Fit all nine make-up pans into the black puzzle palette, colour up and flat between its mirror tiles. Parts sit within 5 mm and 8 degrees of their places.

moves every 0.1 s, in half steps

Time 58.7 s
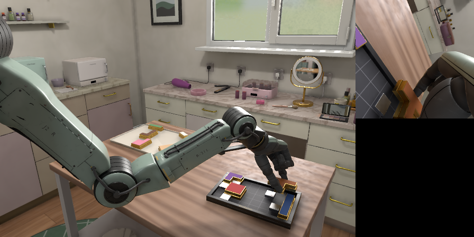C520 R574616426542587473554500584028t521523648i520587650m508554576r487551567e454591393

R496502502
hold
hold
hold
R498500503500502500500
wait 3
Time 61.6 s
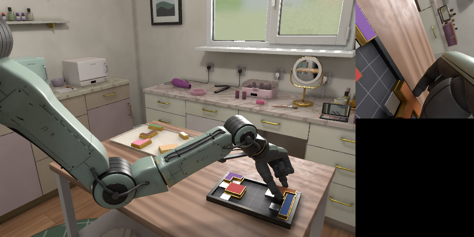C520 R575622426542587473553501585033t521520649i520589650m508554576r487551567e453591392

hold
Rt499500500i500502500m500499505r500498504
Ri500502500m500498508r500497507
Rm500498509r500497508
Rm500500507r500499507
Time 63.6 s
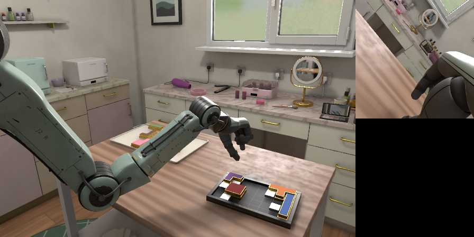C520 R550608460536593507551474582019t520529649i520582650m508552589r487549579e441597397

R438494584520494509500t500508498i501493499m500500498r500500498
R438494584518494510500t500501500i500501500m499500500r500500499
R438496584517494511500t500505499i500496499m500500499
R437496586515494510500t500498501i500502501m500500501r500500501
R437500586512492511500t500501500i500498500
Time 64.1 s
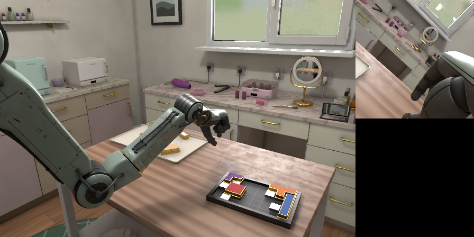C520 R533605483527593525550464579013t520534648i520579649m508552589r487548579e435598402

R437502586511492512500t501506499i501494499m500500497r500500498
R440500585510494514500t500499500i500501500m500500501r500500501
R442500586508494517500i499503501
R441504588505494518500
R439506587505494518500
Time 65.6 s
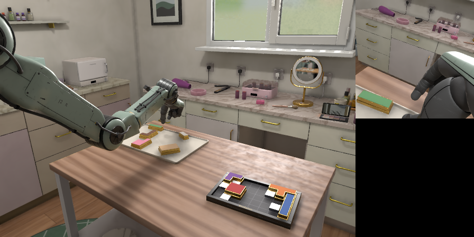C520 R482610554470591530554490584015t519532648i520581650m508552590r487549580e437576441

R463518555496500517500
R472516541497500512500
R484514528500502507500
R493514514501502503500
R497510505
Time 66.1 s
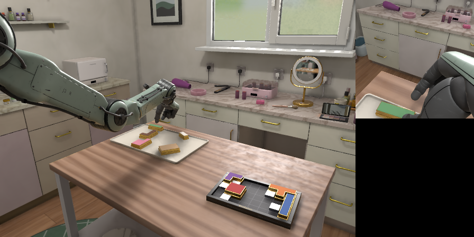C520 R473614566459587527554500584015t519532648i520581650m508552590r487549580e438567449

R497504501500500500500
hold
R497502501
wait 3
R498504499
hold
hold
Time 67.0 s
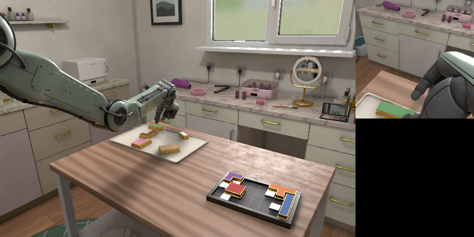C520 R473614566459587527554500584015t519532648i520581650m508552590r487549580e438567449

hold
R491504506
R485508512
R475518519
R467528524
R473538518
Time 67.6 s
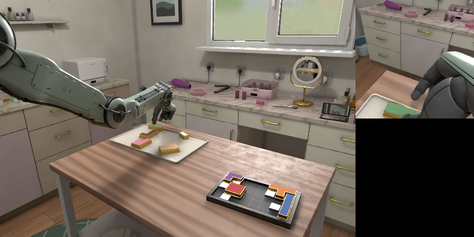C520 R469617570458587527554500584015t519532648i520581650m508552590r487549580e436565452

R486542510t500501501i500498500
R493534503t501503500i501495499m500501499r500500499
R497520501t500501500i500499500m500501500r500500499
R498512499r500499500
Rr500500501
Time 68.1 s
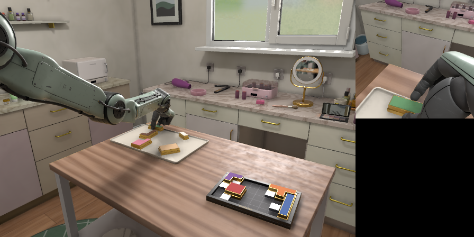C520 R467624571458587527554500584014t520533649i520579650m508553589r487548579e436563453

hold
R497502501t500501500i500497500
Rt500505500i501494500
Rt500508500i501494500
Ri500498499
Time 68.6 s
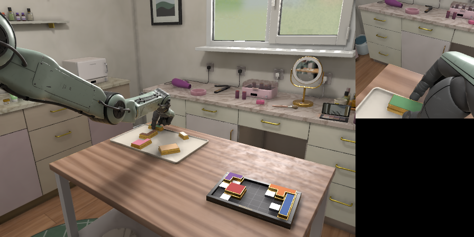C520 R467624571459587527554500584008t520537649i521576651m508553590r487548580e436563453

Rt500502499i501494498m500500499r500500499
Rt501507497i502488496m500499496r500500496
Rt501512496i503483495
Rm500500496r500500496
Rt500513496m500500496r500500497
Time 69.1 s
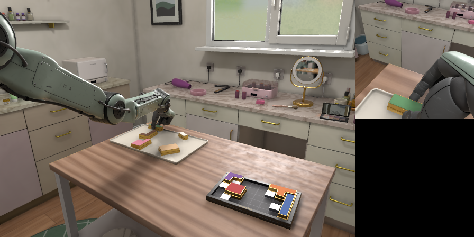C520 R467625571459587527555500584007t520537648i521574650m508553585r487549576e436563453

Rm500500496r500500497
Rt500514496m500500496r500500497
Rm500500496r500501497
hold
R497500501m500500497r500501497
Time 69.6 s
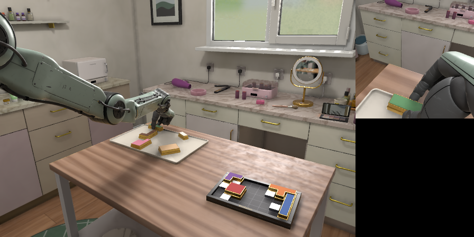C520 R467625571459587527555500584007t520537648i521574650m508553579r487549571e436563453

R497490501
R501478496m500501497r500501497
R512470475
R528468451
R541474429t502513496r500501499
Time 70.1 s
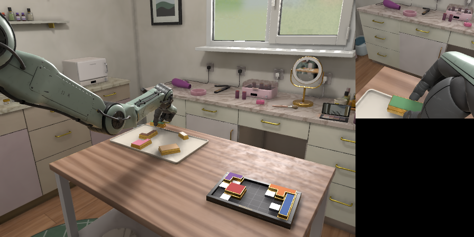C520 R471618565459587527555500584007t519538648i522574650m508554576r487551568e436570448

R551482414499498502500
R554490409
R554492409
R554494409500496500500
R554494409
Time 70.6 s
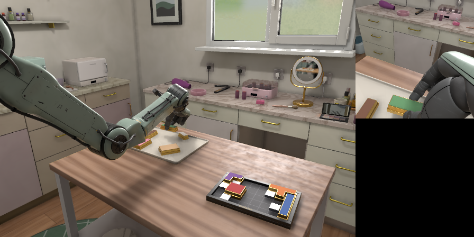C520 R488614539459587527554499584007t519538648i522574650m508554576r487551567e441582432

R557496408497498501500
R557498408497498501500
R554500409
R556502407
R557500408499498502500t503514496
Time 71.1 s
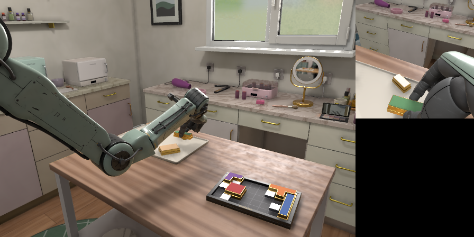C520 R504612513458587527553499585007t519538648i522574650m508554576r487551567e446587419

R557500408499496502500
R554500409
R554502409
R554502409498498499500
R554502409
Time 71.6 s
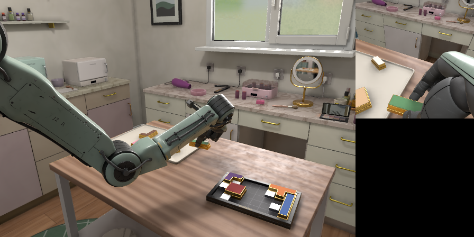C520 R520612488458587526551499586007t520538648i522574650m508554576r487551567e453587408

R556502410
R556502410499498502500
R553502411
R553502411498498499500
R553504411
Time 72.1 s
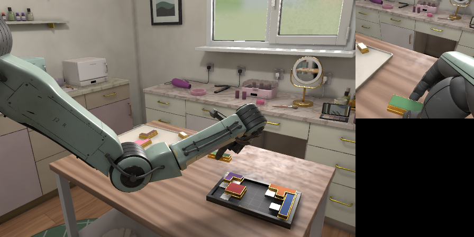C520 R536613463458587525550500586007t520538648i522574650m508554576r487551567e462584398

R553504411498498499500
R553504411
R553504411500498500500
R556498410499498497500
R559490412499498494500
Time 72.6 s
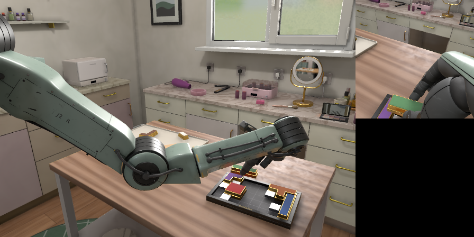C520 R551613440457587525549499587007t520538648i522574650m508554576r487551567e474575388

R550486425498498492500
R542482442500500490500
R541474453499500487500
R539466464
R536460471500500483500t503514496i501487496
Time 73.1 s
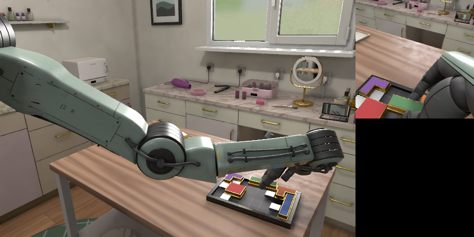C520 R562615423456587524548500588007t520538648i522574650m508554576r487551567e484564380

R533454476
R526450484
R519448496499500480500
hold
hold
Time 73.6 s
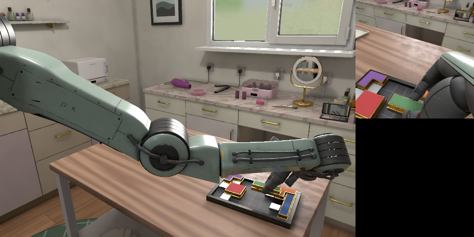C520 R563616420456587524548500588007t521538648i521574650m508553576r487551567e486561378

hold
hold
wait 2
R521440502
hold
R522440503
